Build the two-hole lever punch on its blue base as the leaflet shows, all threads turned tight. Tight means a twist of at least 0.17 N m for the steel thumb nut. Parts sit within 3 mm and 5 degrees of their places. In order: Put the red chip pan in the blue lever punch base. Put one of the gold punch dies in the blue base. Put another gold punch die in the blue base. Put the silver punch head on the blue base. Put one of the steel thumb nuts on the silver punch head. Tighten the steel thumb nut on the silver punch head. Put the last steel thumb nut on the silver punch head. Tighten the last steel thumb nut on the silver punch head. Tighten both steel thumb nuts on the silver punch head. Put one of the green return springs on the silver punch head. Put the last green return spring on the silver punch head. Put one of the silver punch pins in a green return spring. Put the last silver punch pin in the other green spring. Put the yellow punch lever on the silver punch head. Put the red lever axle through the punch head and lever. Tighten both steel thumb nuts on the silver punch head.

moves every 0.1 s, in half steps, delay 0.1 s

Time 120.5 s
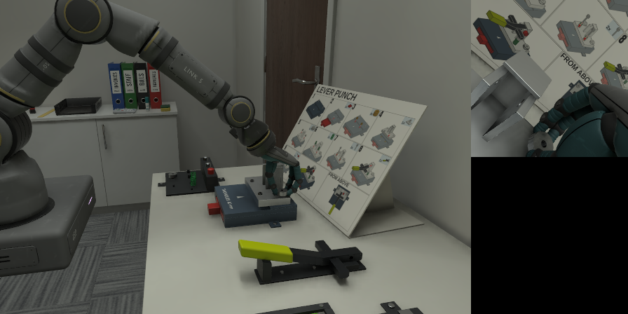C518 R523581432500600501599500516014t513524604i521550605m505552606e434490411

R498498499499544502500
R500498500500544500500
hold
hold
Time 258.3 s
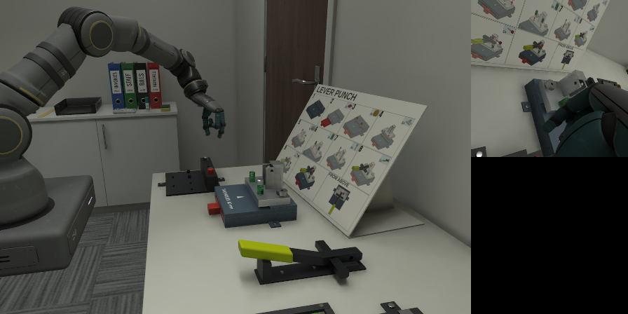C518 R481561493500600499577500436019t513517605i513562605m506536562e422496440

R472572554501486498500
R486578527
R494562508
R497536500502500501500
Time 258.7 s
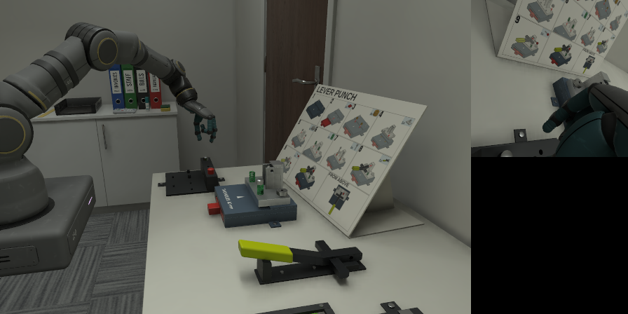C518 R475568504500600499582499443019t513517605i513562605m506536562e421503447

hold
R501504498
hold
hold
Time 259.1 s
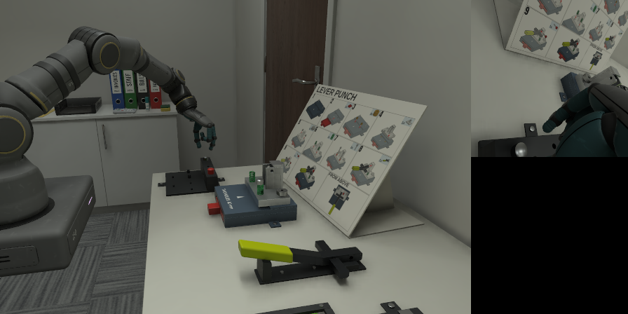C518 R474575505500600500583500444019t513517605i513562605m506536562e422504448

R503516500
R504534498
R504546498
R504544498
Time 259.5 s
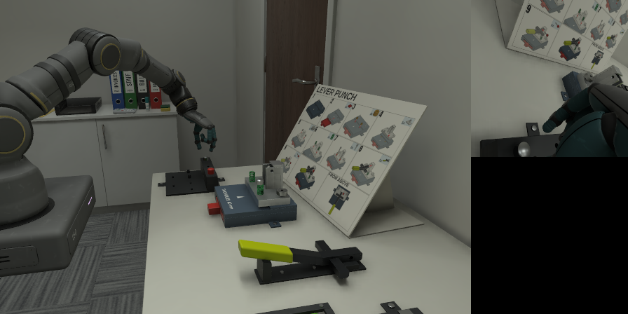C518 R474577505500600500583500444019t513517605i513562605m506536562e422505448

R501532498
hold
hold
hold
